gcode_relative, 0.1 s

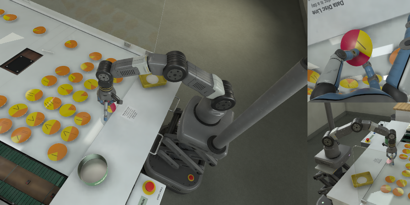R 501 180 40, 2 1 -100, 88 47 2, 5, tips 0 -8 123, 96 0 108, 0 10 124, -96 0 108. Camera 201 601 803, 10 -58 -81, -91 -39 17

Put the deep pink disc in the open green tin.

G91 G1 X-0.2 Y0.2 Z1.7 A0.0 B0.0 C0.0 S0.0
M100 (thumb) 0.0 3.6 -1.5
M100 (index) -2.2 0.0 1.6
M100 (middle) 0.0 -5.0 -2.7
M100 (ring) 2.1 0.0 2.1
